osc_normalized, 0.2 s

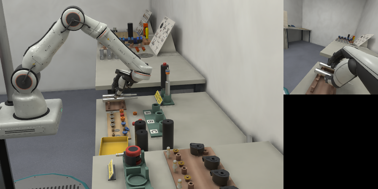R 480 223 83, -44 28 -85, 0 95 32, 38, tips 21 37 177, 34 96 178, 9 96 178, -14 57 94, -30 56 85. Base. Camera 428 -1482 701, 11 93 -35, 99 -12 -3

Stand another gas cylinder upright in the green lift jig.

[-0.002, 0.007, -0.024, 0.000, 0.000, 0.000, 0.45, 0.000, 0.000, 0.000, 0.000, 0.000, 0.000, 0.000, 0.000, 0.000, 0.000, 0.000, 0.000, 0.000, 0.000, 0.000, 0.000, 0.000, 0.000]
